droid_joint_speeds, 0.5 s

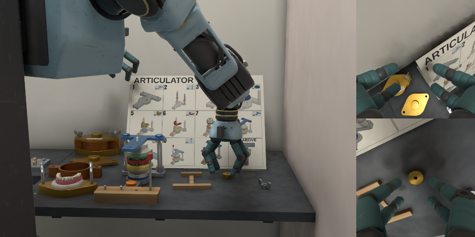R joints 47 4 -54 53 40 -87 112, 523 -63 35, -5 -1 -100, 27 -96 0, 44, tips 18 -30 131, 19 30 131, -19 29 131, -19 -30 131. L joints 81 78 -87 126 -130 68 -33, 512 319 270, 60 12 -79, 5 -99 -11, 49, tips 18 33 116, 19 -33 116, -19 -32 116, -19 32 116. Torso joints 843. Base. Camera -428 -743 398, 73 65 -19, 66 -75 -1

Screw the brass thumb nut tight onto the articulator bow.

[0.00, -0.05, 0.00, -0.13, -0.02, 0.08, -0.03, 0.69, 0.000, 0.006, 0.001, 0.000, -0.006, 0.001, 0.000, -0.006, 0.001, 0.000, 0.007, 0.000, 0.00, 0.00, 0.00, 0.00, 0.00, 0.00, 0.00, 0.56, 0.000, 0.000, 0.000, 0.000, 0.000, 0.000, 0.000, 0.000, 0.000, 0.000, 0.000, 0.000, 0.000, 0.000, 0.000, 0.000]
